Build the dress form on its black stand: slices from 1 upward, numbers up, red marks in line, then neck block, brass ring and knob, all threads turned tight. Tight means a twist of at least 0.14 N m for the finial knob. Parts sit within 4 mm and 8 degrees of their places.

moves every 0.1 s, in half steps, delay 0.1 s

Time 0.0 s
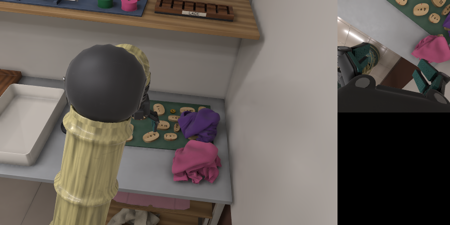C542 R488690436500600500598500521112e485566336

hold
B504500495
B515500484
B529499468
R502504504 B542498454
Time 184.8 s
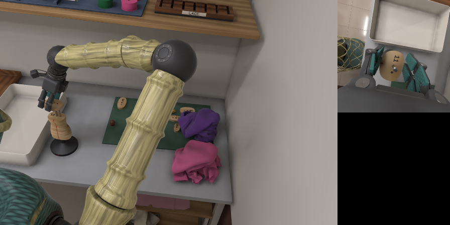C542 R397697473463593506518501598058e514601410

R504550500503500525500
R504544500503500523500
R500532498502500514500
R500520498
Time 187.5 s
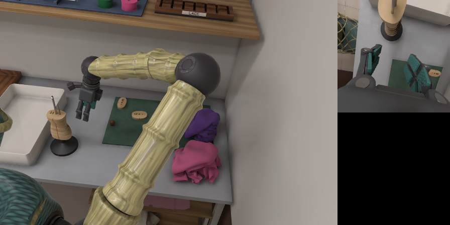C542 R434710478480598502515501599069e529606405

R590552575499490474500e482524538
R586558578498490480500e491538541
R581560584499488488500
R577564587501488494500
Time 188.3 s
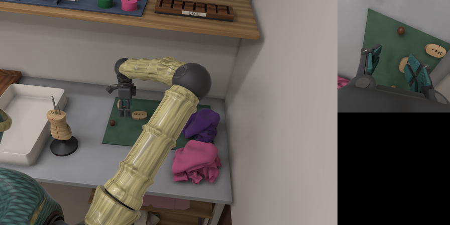C542 R470735513500600499497501600069e529626422

R535558566502494500500
R523542549
R511524529
R503512512
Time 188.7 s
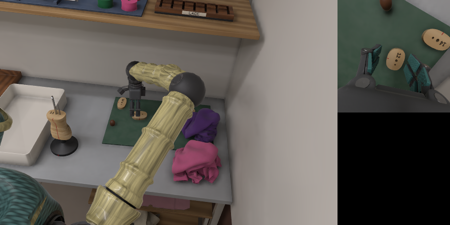C542 R479747527500600498493502600069e527639430

R502504504
hold
hold
hold
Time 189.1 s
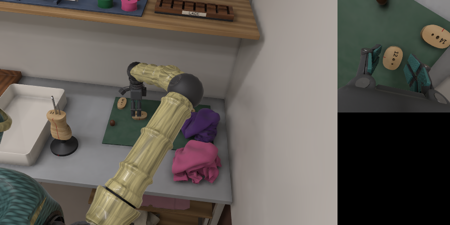C542 R479749529500600499493501600069e527640431

R498502500
R498508500
R498520500
R500530500500498498500
R500534500e501520508
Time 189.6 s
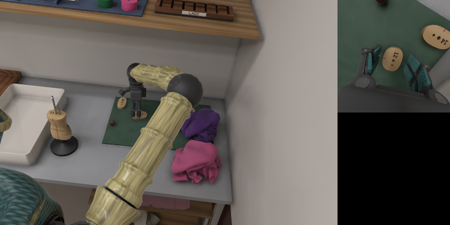C542 R479751529500600499493501600069e526641432

R498532500502500500500
R500522500
R500512498
hold
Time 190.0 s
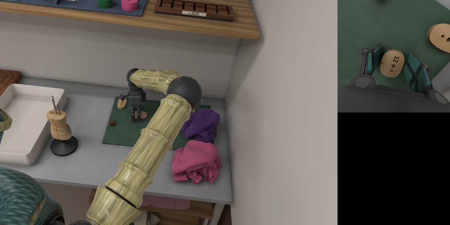C542 R479758529501600500493500600069e527645433

hold
hold
R500500500500500500480
hold
hold
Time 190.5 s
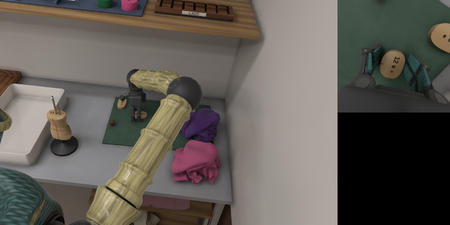C542 R479758529501600500493500600066e527645433

hold
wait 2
R498500500500500500490
hold
R500498500
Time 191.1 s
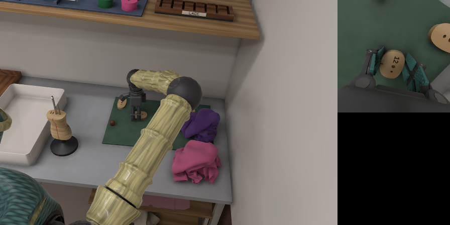C542 R479758529501600500493500600056e527645433

R500490500
R498480498
R490458485
R481438472
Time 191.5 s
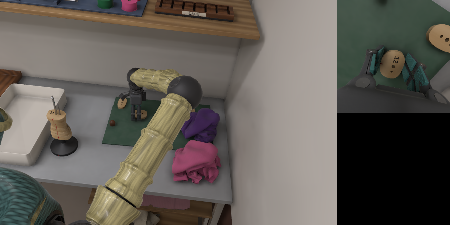C542 R479756528500600500493500600056e527644433

R467420450498502500500e508440467
R456414431498504500500e509432459
R447418419498506500500e505428454
R441424417498508500500e499430456
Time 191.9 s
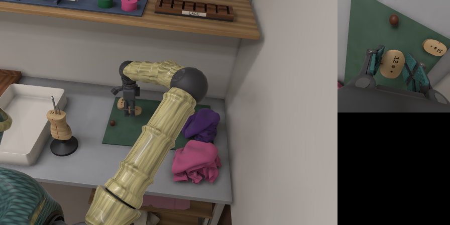C542 R471739516501600500495500600056e528631425

R435426414498510500500e493430457
R433428414498510500500e487432456
R433430416498510500500e483436458
R429430417498512502500e478440461
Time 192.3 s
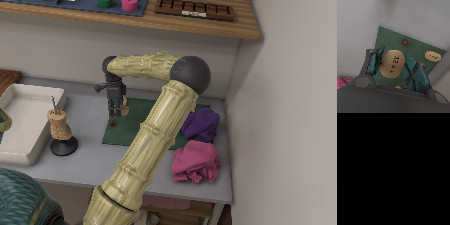C542 R457723498501600501502499600056e527615415

R426428423498512502500e474440463
R424428427498510500500e468444466
R421426433498510500500
R418422438498510500500
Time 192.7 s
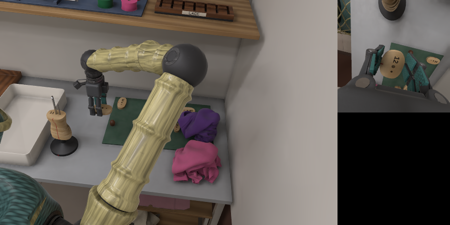C542 R441707481501600501511499599056e521601406

R415418448498510500500
R416416460498508502500e454460479
R426426477498504502500e461474488
R445440492e464482494
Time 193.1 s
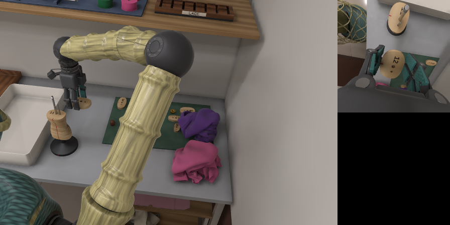C542 R423689471501600500517500599056e511590400

R464462498e476490499
R480478502e488496501
R492492501e494500501
R498498500500502500500e498500500
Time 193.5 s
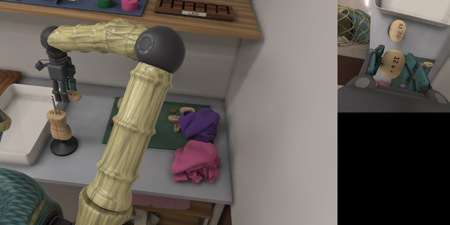C542 R416682471501600499517500598056e505587399

hold
hold
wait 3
R494498501
R488498503
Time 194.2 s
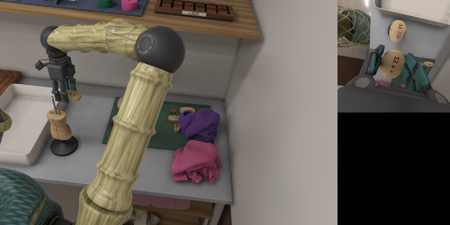C542 R416682471501600499518500598056e505587399

R471500503
R453500505
R437500507
R431500508
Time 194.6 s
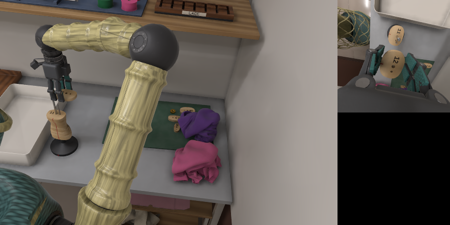C542 R410682471501600499518501598056e499587401

R441502505e457504521
R455502505
R475506503
R488510501
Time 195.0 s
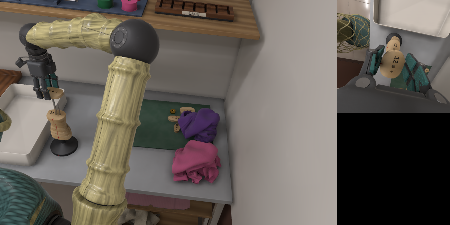C542 R398682473501600499518500598056e489587405

R496512500
R500512500
R502512500
R500512498
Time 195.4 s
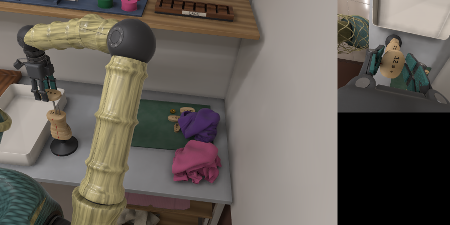C542 R396685473501600499518500598056e488588407

R498510498
R498508500
hold
hold
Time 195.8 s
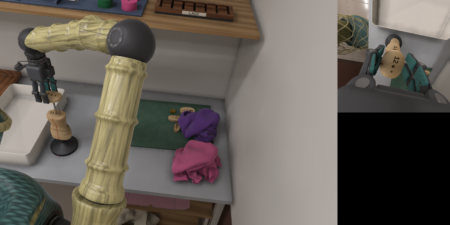C542 R396687473501600499518500598056e487588407

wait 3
R500504500
R500510500
R500522500
R500534498
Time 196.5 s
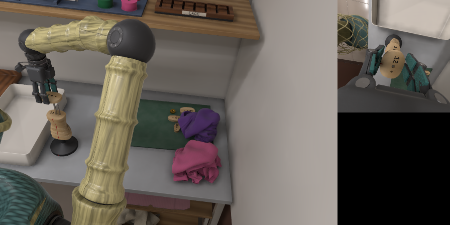C542 R396688473501600499518500598056e487588408

R500550498
R500546502
R498542498e498516518
R498544498
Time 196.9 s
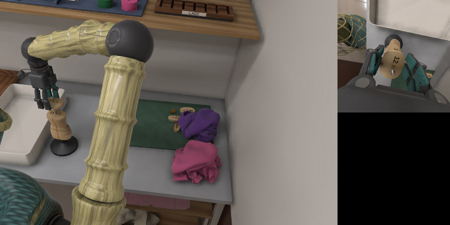C542 R396697473501600499518501598056e486590410

R500544500
R498540500
R498528500
R498520500
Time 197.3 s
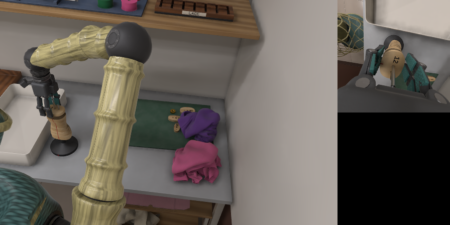C542 R396706473501600499518500598056e485593414

R498514500
R498508500
hold
R498502500
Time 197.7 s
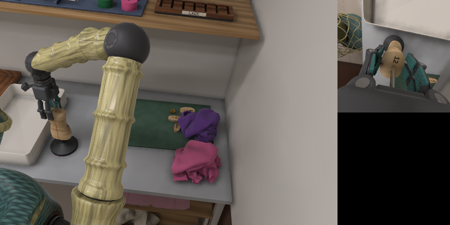C542 R396709473501600500518500598056e484594415

hold
hold
R498502500500498500512
hold
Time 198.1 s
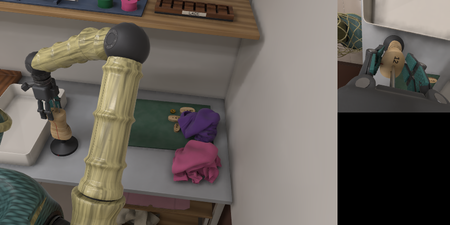C542 R396709473501600500518500598056e484594415

R500502500500500500500
hold
R500498500
hold
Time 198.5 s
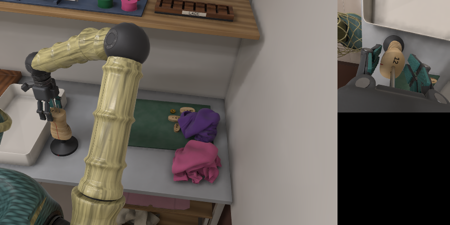C542 R396710473501600499518500598068e484594415

R500498500
R506498499
R519496496
R543490495
R569484496e565494479
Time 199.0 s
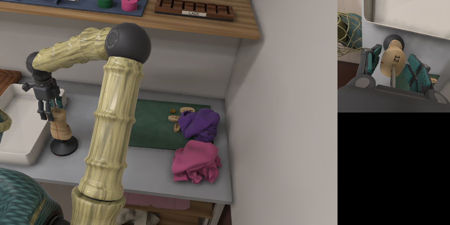C542 R398709473501600500518500598068e485594414

R598486503500502500500e586498474
R615490515500506500500e590502470
R621498530500518500500
R622504542500534500500
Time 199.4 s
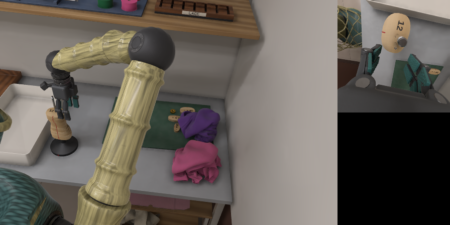C542 R418706474500600500520500598068e502593408

R621510552498554500500
R622514560498572498500e530502485
R621518564500578498500e519504492
R619520566500580498500e510504497
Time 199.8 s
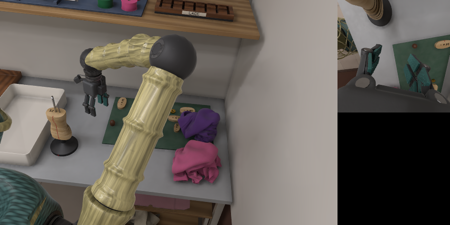C542 R445708484500600499556501583068e514594403

R621522570500582498500e506506505
R621526570502580498500e501510512
R621528570502580498500e500516518
R619528568500582498500e497522526
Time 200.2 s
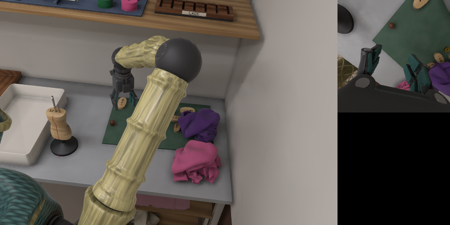C542 R472713499499600499593501537068e516597404

R617532568500582498500e494526532
R617534568500580498500e494532536
R615536566500580498500e495538540
R615536566502582498500e497544544
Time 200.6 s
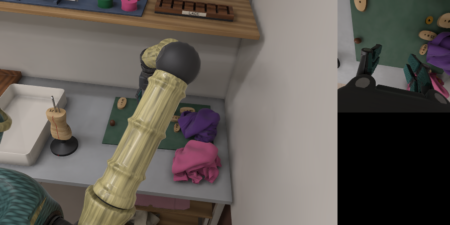C542 R498720513499600499597501476068e517603411

R611538565502580496500e497550548
R610540563500580496500
R606544562500582498500
R600548560502580498500
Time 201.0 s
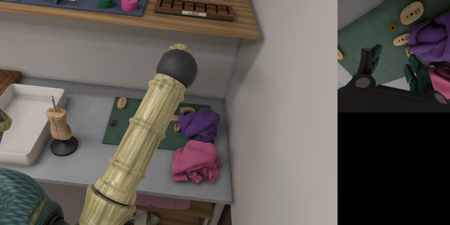C542 R523728527499600499565499424068e517615421

R596552557502574498500
R590554557502566498500
R571556548502546498500
R550552536502526498500
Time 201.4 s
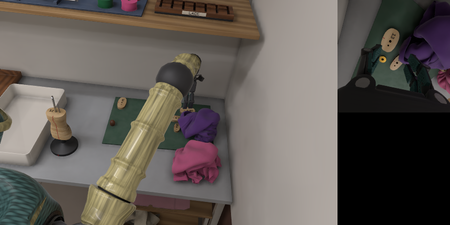C542 R545739539499600499515499401068e518634433

R524536521502512498500
R505520509
R498508504
hold
